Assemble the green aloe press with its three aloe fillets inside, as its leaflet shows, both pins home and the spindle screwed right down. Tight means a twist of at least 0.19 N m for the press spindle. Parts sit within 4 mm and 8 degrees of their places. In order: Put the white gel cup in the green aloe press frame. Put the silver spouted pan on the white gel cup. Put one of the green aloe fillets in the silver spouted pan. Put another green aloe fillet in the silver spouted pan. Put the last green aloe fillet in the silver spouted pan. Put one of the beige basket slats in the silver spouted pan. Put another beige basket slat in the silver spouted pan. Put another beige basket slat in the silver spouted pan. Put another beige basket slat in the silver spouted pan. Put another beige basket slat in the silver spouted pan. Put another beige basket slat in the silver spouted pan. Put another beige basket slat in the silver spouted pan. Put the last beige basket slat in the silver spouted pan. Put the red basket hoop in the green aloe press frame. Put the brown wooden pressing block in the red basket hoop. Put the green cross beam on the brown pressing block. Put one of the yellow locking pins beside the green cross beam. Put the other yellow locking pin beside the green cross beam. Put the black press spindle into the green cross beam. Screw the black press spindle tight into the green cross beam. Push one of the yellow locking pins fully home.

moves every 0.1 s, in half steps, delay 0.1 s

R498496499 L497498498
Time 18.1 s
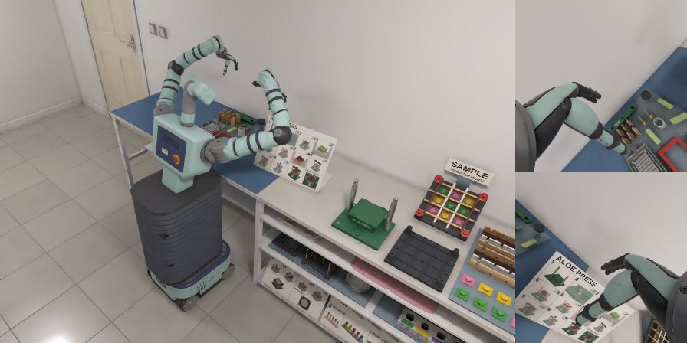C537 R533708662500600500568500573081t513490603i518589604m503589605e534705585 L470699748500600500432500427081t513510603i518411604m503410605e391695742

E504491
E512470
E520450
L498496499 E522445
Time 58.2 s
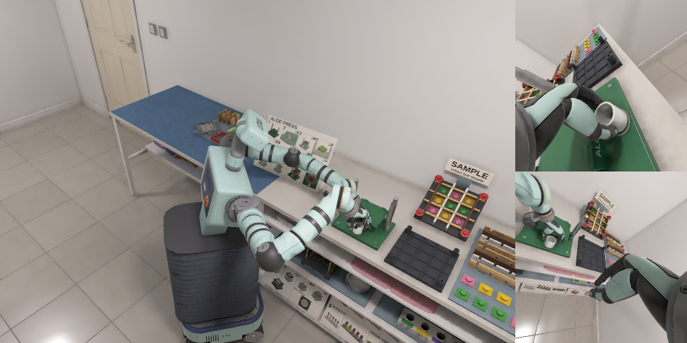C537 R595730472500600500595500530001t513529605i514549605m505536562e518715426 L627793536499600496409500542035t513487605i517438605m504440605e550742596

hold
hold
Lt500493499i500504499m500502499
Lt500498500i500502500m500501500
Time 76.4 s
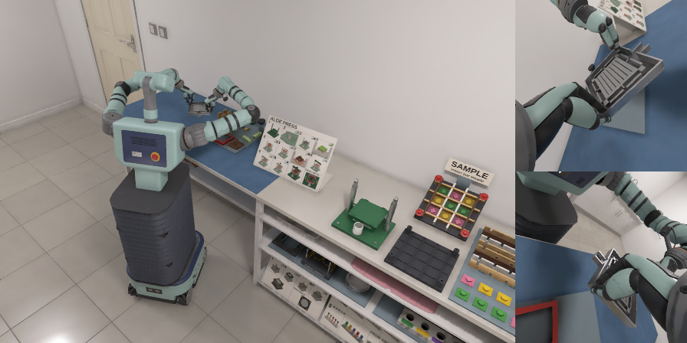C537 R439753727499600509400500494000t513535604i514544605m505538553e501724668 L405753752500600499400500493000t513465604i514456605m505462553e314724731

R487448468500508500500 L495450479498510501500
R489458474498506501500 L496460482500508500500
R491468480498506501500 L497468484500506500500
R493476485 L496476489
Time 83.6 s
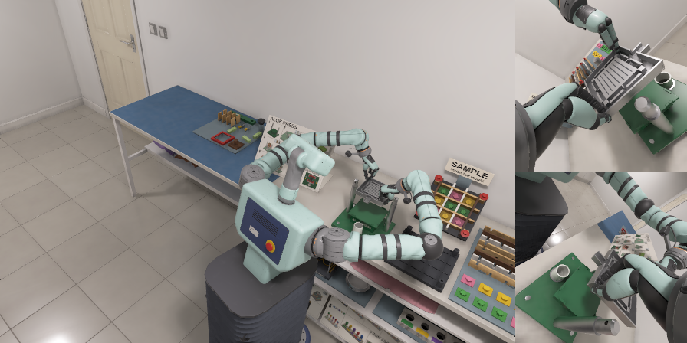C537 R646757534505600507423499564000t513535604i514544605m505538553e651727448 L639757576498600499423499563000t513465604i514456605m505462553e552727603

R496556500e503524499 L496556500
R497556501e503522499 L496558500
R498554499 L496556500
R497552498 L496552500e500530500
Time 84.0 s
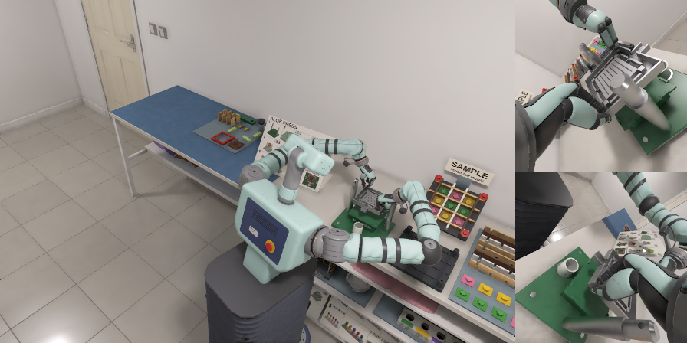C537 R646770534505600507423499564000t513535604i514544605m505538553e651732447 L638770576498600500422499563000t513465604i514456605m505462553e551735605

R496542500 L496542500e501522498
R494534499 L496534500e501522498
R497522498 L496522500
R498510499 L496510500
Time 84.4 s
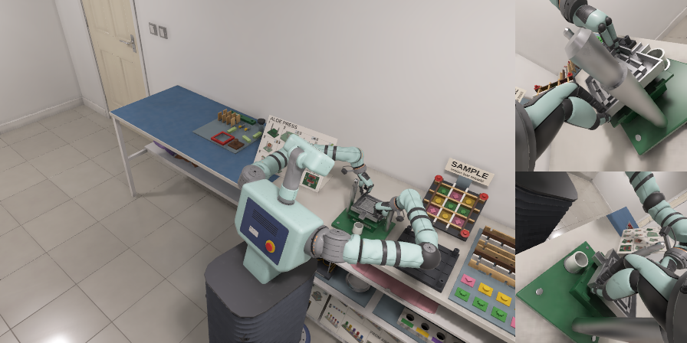C537 R645780534505600508423499564000t513535604i514544605m505538553e652737446 L638780576498600500423499563000t513465604i514456605m505462553e551741606

R497502501 L496502500
hold
hold
hold
hold
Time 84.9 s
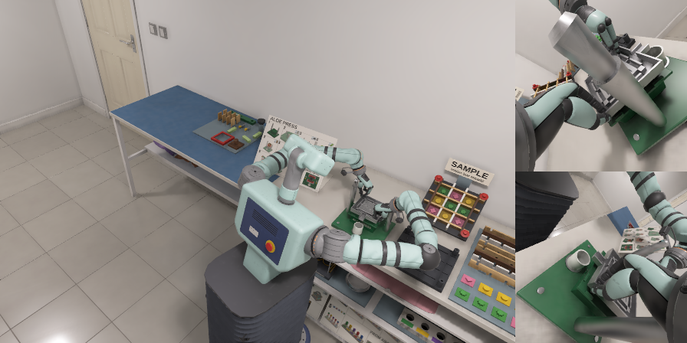C537 R646782534505600508423499564000t513535604i514544605m505538553e652738446 L638782576498600500423499563000t513465604i514456605m505462553e551742606

L498494499
hold
L497494498
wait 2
R497496498497498501500 L497498498499498502500
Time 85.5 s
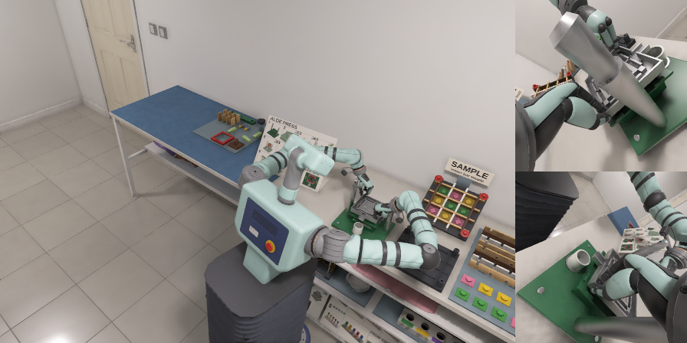C537 R646782534505600508423499564000t513535604i514544605m505538553e652738446 L638782576498600500423499563000t513465604i514456605m505462553e551742606

R499498497 L498502496496498502500
R498502499 L497504498
R496504500 L497504498
R496502500 L496504500
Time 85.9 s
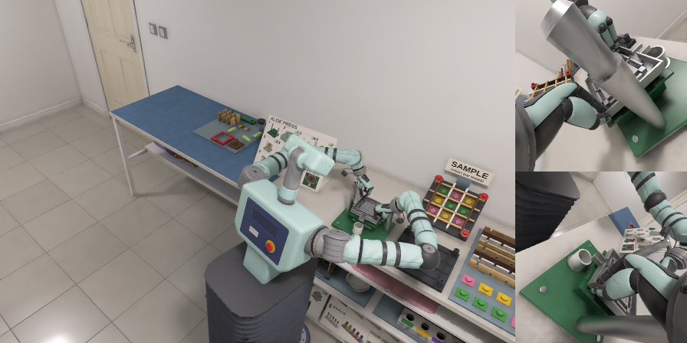C537 R646783534505600506422500563000t513535604i514544605m505538553e652738447 L639783575497600498422499563000t513465604i514456605m505462553e551743606

R496502500 L496502500
R496502500 L496502500
R497502501 L497504498
R497500501
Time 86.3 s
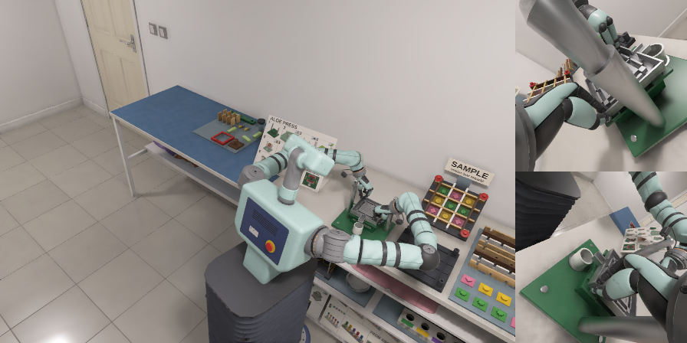C537 R646785534505600506422500563000t514535604i514544605m505538553e652739447 L639785575497600498422499563000t513465604i514456605m505462553e551744606

hold
hold
R497498501499500502500t502517493i503484492 L496498500t502483493i503516492
Rt499500500i500499500 Lt500499500i500501500
Rt500499500i500501500 Lt500501500i500499500
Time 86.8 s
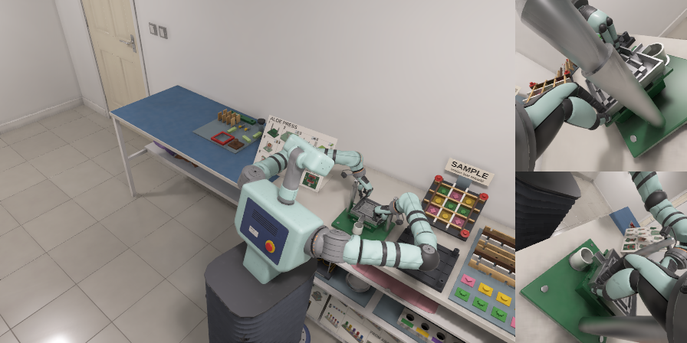C537 R646785534504600506422499563000t514535604i514544605m505538553e652740447 L639785575497600498422499562000t513465604i514456605m505462553e551744606

Rt500499500i500502500 Lt501501500i500499500
Rt500499499i500502499 Lt501502499i500498499
Rt500499500i500502500
Rt501499499i500502500
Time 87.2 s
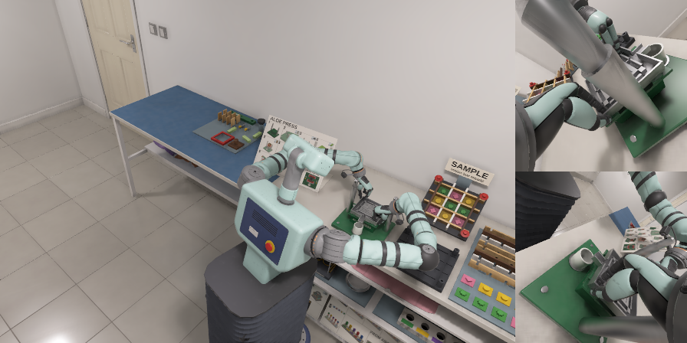C537 R646785534504600506422499563000t513532604i514546605m505538553e652740447 L638785575497600498422499563000t513468604i514454605m505462553e551744606

Ri500502501
Ri500503501
Li500499501
R496488500 L497488501
R496472500 L496470500i500498501
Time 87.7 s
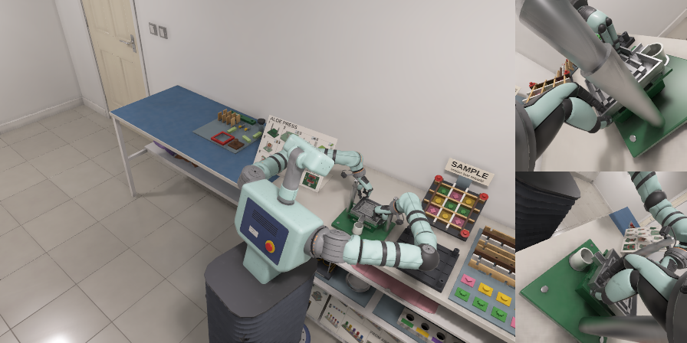C537 R646785534504600506422499563000t514531604i514547605m505538553e652740447 L638785575497600498422499563000t513469603i514453604m505462553e551744606

R494462499500504500500t499499501i499500500m500500502 L484456507500496500500t500501500i499500500m500500502
R488460497500514500500m500499504 L462452519500488500500t499501501m500501504
R485464498500522500500 L439450533500478500500t499501501i499500500m500502505
R485474498500530500500t499499500m500498504 L419452546500470500500i500499500m500501505
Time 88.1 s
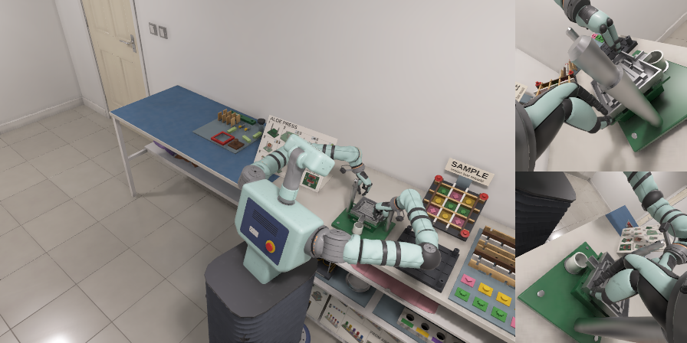C537 R645779534504600506426499567000t513530604i513549605m505537555e652736446 L635778577497600498419499559000t513469604i513452605m505463554e547740609

R483480497499534502500m500498503 L409452551500468500500t500501500m500500504
R483480497499536502500m500499503 L408454553502468501500m500499503e402456536
R483480497499536502500i500501500 L408454553502466501500m500499503
R482480496501534503500 L408452553499466502500m500500502
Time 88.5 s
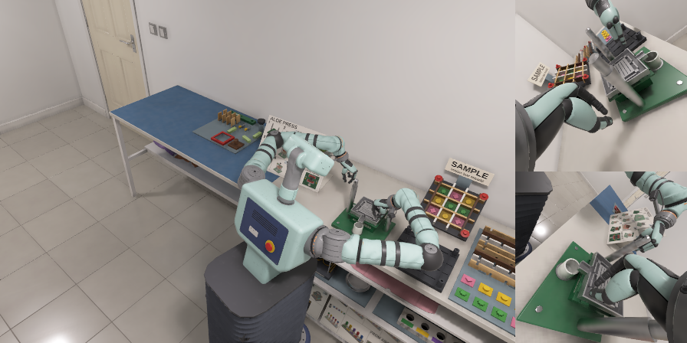C537 R642774533505600504444500583000t513529604i513549605m505535559e650732441 L617768588499600499408499539000t513470604i513451605m506464560e527731619

R484482495500534500500m500501501 L408454553499466502500
R484482495499536502500m500501501 L409454554501466503500m500500501
R482480496499536502500m500501501 L409452554501466503500
R483480497499536502500m500501501 L409452551500468500500
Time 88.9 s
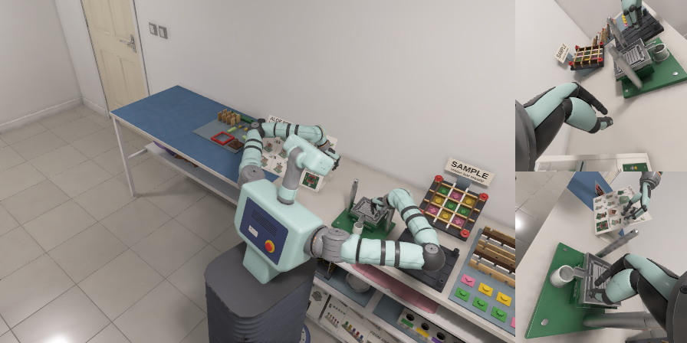C537 R639770532505600502469499595001t513529604i513549605m506536561e648727437 L598758601499600499401499514001t513471604i513451605m506463562e504723622

R483480497499534502500m500501501 L409454551500468500500
R484480495500534500500 L408454553501466503500
R486482496502530501500 L408452553501466503500
R490488496501522503500 L409452551502466501500
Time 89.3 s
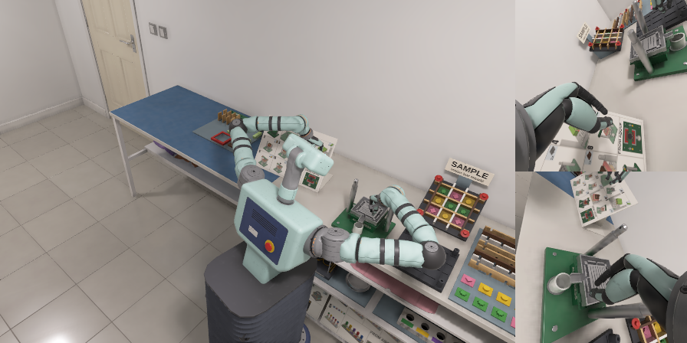C537 R635767532504600501495500600001t513529604i513550605m506537562e647723436 L578749613500600499401500488001t513471604i513451605m506463562e483717618

R493492496499514502500 L411452553502466501500
L411452553501466503500
L409452554499466502500
L408452553500466500500
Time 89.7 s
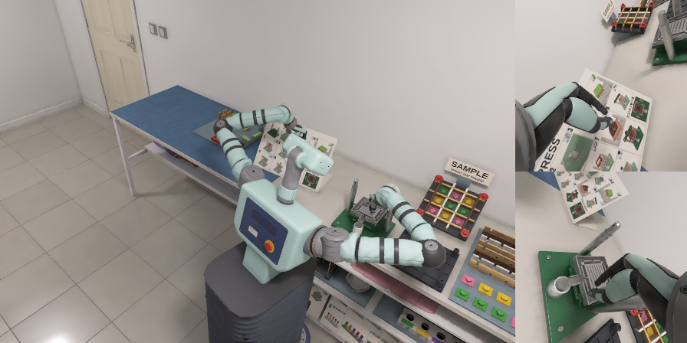C537 R634765531503600500507500600001t513529604i513550605m506537562e647721436 L559739625500600499407500464001t513471604i513451605m506463562e466714610

L420458544502470501500
L439468533502478501500
L464480520502486501500
L486490508
